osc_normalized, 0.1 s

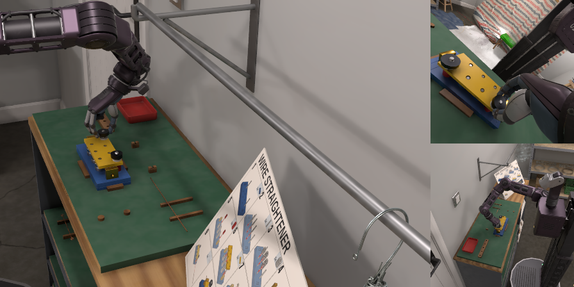R 421 -109 87, 0 0 -100, -100 5 0, 22, tips 12 23 104, 20 59 105, 5 57 105, -9 34 54, -18 33 48. Base. Camera -47 -1505 841, 44 76 -47, 87 -48 3

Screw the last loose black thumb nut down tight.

[-0.001, -0.003, -0.001, 0.006, 0.001, -0.336, 0.84, 0.000, 0.000, 0.000, 0.000, 0.000, 0.000, 0.000, 0.000, 0.000, 0.000, 0.000, 0.000, 0.000, 0.000, 0.000, 0.000, 0.000, 0.000]
